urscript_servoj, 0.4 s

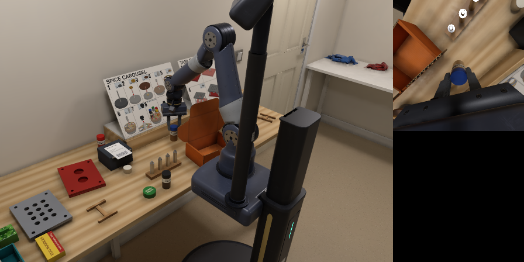R joints 0 28 104 0 48 34, 433 0 144, 0 0 -100, 56 83 0, 37. Torso joints 583. Base. Camera -522 916 902, 57 -65 -50, -73 -68 5
servoj([-0.0012, 0.4826, 1.8181, -0.0037, 0.8405, 0.5953])
rq_move(170)
set_torso([0.583])
set_base([0.000, 0.000, 0.0000])

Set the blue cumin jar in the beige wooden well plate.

servoj([0.0877, 0.4185, 1.7043, -0.0044, 1.0176, 0.6112])
rq_move(196)
set_base([0.000, 0.000, 0.0001])
